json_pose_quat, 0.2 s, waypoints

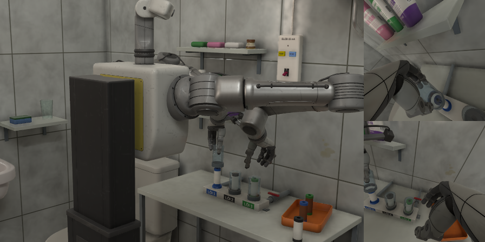R 451 -151 998, 7 37 -92, 99 -11 3, 57, tips 13 14 134, 25 87 135, 6 87 135, -11 88 131. L 552 110 981, 0 0 -100, -63 -78 0, 43, tips 14 -21 134, 25 -80 135, 6 -80 135, -11 -74 132. Base. Camera -858 -1099 1458, 69 70 -19, 71 -70 1
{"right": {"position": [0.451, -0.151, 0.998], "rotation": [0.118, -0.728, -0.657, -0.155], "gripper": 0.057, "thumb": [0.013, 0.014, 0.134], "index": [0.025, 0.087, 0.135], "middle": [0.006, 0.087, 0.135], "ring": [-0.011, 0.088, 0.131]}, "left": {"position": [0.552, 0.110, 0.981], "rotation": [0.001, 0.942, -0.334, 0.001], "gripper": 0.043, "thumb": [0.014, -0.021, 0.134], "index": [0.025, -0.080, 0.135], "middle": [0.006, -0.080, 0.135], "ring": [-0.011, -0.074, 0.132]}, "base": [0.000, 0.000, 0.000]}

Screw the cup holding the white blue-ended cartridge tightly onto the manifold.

{"right": {"position": [0.452, -0.150, 0.998], "rotation": [0.118, -0.728, -0.657, -0.154], "gripper": 0.058, "thumb": [0.013, 0.015, 0.134]}, "left": {"position": [0.553, 0.111, 0.956], "rotation": [0.001, 0.966, -0.259, 0.000], "gripper": 0.029, "thumb": [0.012, -0.040, 0.130], "index": [0.024, -0.069, 0.133], "middle": [0.007, -0.072, 0.133], "ring": [-0.011, -0.075, 0.132]}}
